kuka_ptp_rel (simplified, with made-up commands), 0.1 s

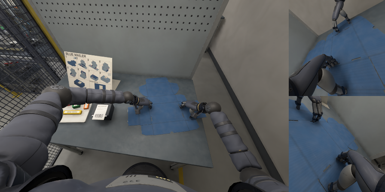R joints 11 32 -14 91 47 -59 -22, 531 -270 17, 1 0 -100, 85 53 1, 79, tips 13 1 125, 21 94 125, 3 96 125, -12 95 122, -28 96 107. L joints 70 28 -109 84 66 -24 10, 529 35 17, 0 -1 -100, -52 85 -1, 80, tips 17 1 125, 21 -94 125, 4 -93 125, -12 -95 122, -28 -96 107. Torso joints 824. Base. Head 4 51. Camera 124 7 680, 63 5 -78, 8 -100 0

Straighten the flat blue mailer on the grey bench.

R: PTP_REL {A1 -1.31, A2 -0.14, A3 0.46, A4 1.57, A5 -1.75, A6 0.12, A7 2.16}
R: GRIP(79.8)
R: SET_thumb({thumb_x 0.7, thumb_y -1.1, thumb_z -0.1})
L: PTP_REL {A1 0.46, A2 -0.30, A3 -0.67, A4 -0.91, A5 3.41, A6 0.76, A7 -4.22}
L: GRIP(79.7)
